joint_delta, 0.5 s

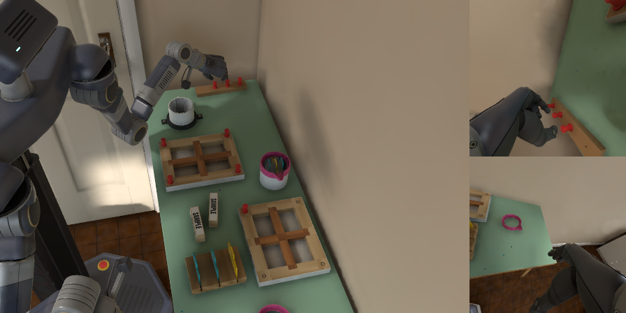R joints 73 45 -47 119 48 -108 21, 406 -335 183, -8 16 -98, 97 -20 -11, 96, tips 15 -12 123, 21 106 124, 4 106 125, -13 107 122, -28 104 102. L joints 85 29 -17 91 26 -73 -68, 294 687 93, -8 56 -83, -99 -13 0, 16, tips 15 -25 124, 15 -69 125, 6 -44 74, -10 -40 66, -22 -39 60. Torso joints 584. Base. Camera 642 -655 1163, -14 66 -73, 98 22 2

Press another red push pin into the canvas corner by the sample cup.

L507514513420505560469499t500500500i500500500m500500500r500500500l500500499
